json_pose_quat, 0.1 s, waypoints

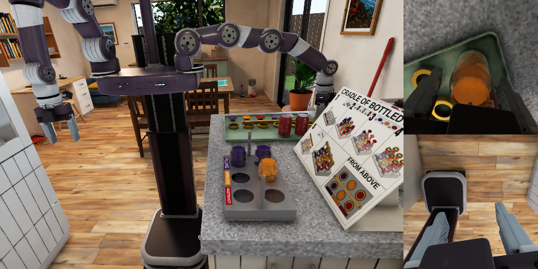R 357 -235 174, -1 0 -100, 19 -98 0, 67. L 34 769 91, -1 6 -100, 85 -53 -4, 78. Base. Camera 1000 312 480, -90 -9 -43, -7 100 -6
{"right": {"position": [0.357, -0.235, 0.174], "rotation": [0.000, -0.995, -0.096, 0.003], "gripper": 0.067}, "left": {"position": [0.034, 0.769, 0.091], "rotation": [0.029, -0.874, -0.485, -0.012], "gripper": 0.078}, "base": [0.000, 0.000, 0.000]}

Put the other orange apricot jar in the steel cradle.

{"right": {"position": [0.358, -0.235, 0.174], "rotation": [0.003, -0.996, -0.092, 0.004]}, "left": {"position": [0.034, 0.769, 0.089], "rotation": [0.029, -0.874, -0.485, -0.016], "gripper": 0.050}}
